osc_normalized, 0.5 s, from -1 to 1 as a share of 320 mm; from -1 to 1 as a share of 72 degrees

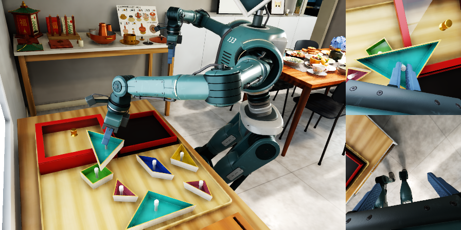R 373 -185 236, 0 0 -100, 0 -100 0, 110. L 513 407 112, 31 5 -95, 13 -99 -1, 12. Base. Camera 255 1090 617, 6 -87 -49, -99 -11 8

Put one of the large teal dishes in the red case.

[0.000, 0.000, 0.000, 0.000, 0.000, 0.000, -1.00, -0.026, -0.418, -0.002, 0.000, 0.000, 0.000, 0.99, 0.000, 0.000, 0.000]
